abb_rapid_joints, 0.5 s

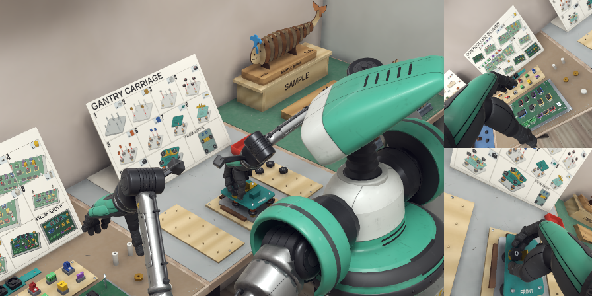R joints 112 39 -113 118 57 -82 108, 490 -111 909, 0 0 -100, 92 -39 0, 28, tips 14 25 124, 24 68 125, 6 68 125, -10 40 62, -22 40 56. L joints -12 73 61 131 85 -98 25, 363 380 1115, 0 0 -100, -100 0 0, 96, tips 15 12 123, 21 -106 124, 4 -106 125, -13 -107 122, -28 -104 102. Torso joints 236. Base. Camera -591 1088 2065, 58 -61 -53, -73 -68 -1
T_ROB_R: MoveAbsJ [111.7,38.7,-113.0,118.3,56.5,-82.0,108.5], vmax, fine, tool0;
T_ROB_R: g_MoveTo 27.5;
T_ROB_R: Set_thumb [13.8,25.5,124.2];
T_ROB_R: Set_index [24.1,67.8,124.9];
T_ROB_R: Set_middle [6.0,68.3,125.2];
T_ROB_R: Set_ring [-9.9,40.1,61.6];
T_ROB_R: Set_little [-21.7,39.9,55.9];
T_ROB_L: MoveAbsJ [-12.3,72.8,61.3,130.6,84.9,-98.3,25.4], vmax, fine, tool0;
T_ROB_L: g_MoveTo 96.0;
T_ROB_L: Set_thumb [15.0,12.0,123.1];
T_ROB_L: Set_index [21.1,-105.7,124.2];
T_ROB_L: Set_middle [4.0,-106.2,125.3];
T_ROB_L: Set_ring [-12.5,-106.9,121.5];
T_ROB_L: Set_little [-28.1,-104.4,102.2];
Set_torso [235.7];
Set_base [0.0,0.0,0.0];

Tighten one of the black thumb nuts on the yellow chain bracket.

T_ROB_R: MoveAbsJ [117.6,52.8,-120.6,119.4,65.1,-43.6,49.3], vmax, fine, tool0;
T_ROB_R: Set_thumb [14.1,25.9,124.3];
T_ROB_R: Set_index [24.3,67.9,124.9];
T_ROB_R: Set_middle [6.0,68.4,124.8];
T_ROB_R: Set_ring [-9.9,40.2,65.5];
T_ROB_R: Set_little [-21.8,39.6,58.9];
T_ROB_L: MoveAbsJ [-12.4,72.7,61.2,130.5,84.8,-98.2,25.2], vmax, fine, tool0;
Set_base [0.0,0.1,0.0];
